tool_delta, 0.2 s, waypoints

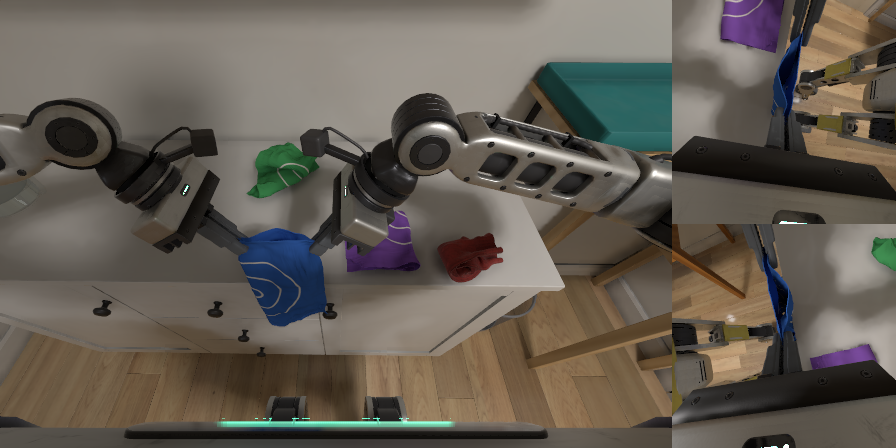R -24 344 210, -53 84 -8, 2 10 99, 2. L -142 345 212, 53 84 -9, -2 -10 -99, 3. Base. Head 0 54. Camera 1285, 0 81 58, 100 0 0

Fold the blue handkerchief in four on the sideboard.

R493520513503500503498 L492479513497500498497
